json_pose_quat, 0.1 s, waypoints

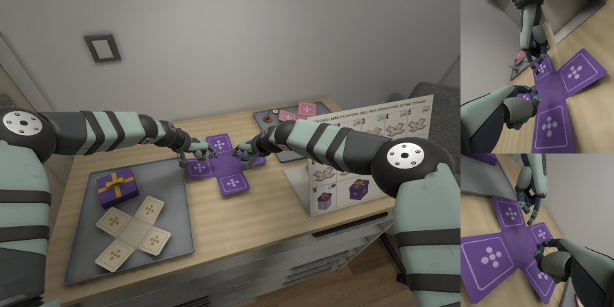R 626 19 60, 0 0 -100, 77 64 0, 0, tips 28 66 79, 24 93 102, 5 34 54, -8 31 50. L 612 165 60, 0 -1 -100, -76 65 0, 0, tips 28 -67 79, 24 -93 102, 5 -33 55, -8 -31 50. Base. Camera 136 11 611, 69 8 -72, 12 -99 0
{"right": {"position": [0.626, 0.019, 0.060], "rotation": [0.001, 0.426, 0.905, -0.001], "gripper": 0.000, "thumb": [0.028, 0.066, 0.079], "index": [0.024, 0.093, 0.102], "middle": [0.005, 0.034, 0.054], "ring": [-0.008, 0.031, 0.050]}, "left": {"position": [0.612, 0.165, 0.060], "rotation": [0.001, 0.419, -0.908, 0.003], "gripper": 0.000, "thumb": [0.028, -0.067, 0.079], "index": [0.024, -0.093, 0.102], "middle": [0.005, -0.033, 0.055], "ring": [-0.008, -0.031, 0.050]}, "base": [0.000, 0.000, 0.000]}

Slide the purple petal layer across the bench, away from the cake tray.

{"right": {"position": [0.627, 0.017, 0.035], "rotation": [0.003, 0.432, 0.902, -0.003], "thumb": [0.027, 0.065, 0.079], "middle": [0.005, 0.033, 0.054], "ring": [-0.008, 0.032, 0.050]}, "left": {"position": [0.612, 0.166, 0.034], "rotation": [0.002, 0.421, -0.907, 0.003], "thumb": [0.028, -0.065, 0.079], "middle": [0.005, -0.033, 0.054]}, "base": [0.000, 0.001, -0.001]}
